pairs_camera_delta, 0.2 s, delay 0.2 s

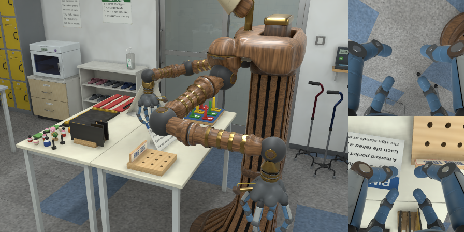R -150 28 2058, 1 93 37, -91 16 -37, 49, tips 0 -34 179, 34 0 179, 0 35 179, -35 0 179. L 309 368 1148, 0 93 36, -80 -22 56, 80, tips 0 49 179, 49 0 179, 0 -50 179, -50 0 179. Base. Camera 1755, 1 -93 -37

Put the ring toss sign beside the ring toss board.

R: position x=-50 y=+89 z=-64 rotation rx=-0.3 ry=+0.9 rz=+1.1 grip=+1 thumb thumb_x=+0 thumb_y=+0 thumb_z=+0 index index_x=-1 index_y=+0 index_z=+0 middle middle_x=+0 middle_y=+0 middle_z=+0 ring ring_x=+0 ring_y=+0 ring_z=+0 | L: position x=+0 y=+0 z=+0 rotation rx=+0.0 ry=+0.0 rz=+0.1 grip=-1 thumb thumb_x=+0 thumb_y=+0 thumb_z=+1 index index_x=+0 index_y=+0 index_z=+0 middle middle_x=+0 middle_y=+0 middle_z=+0 ring ring_x=+0 ring_y=+0 ring_z=+0 | base forward=+0 left=+0 turn_left=+0.0
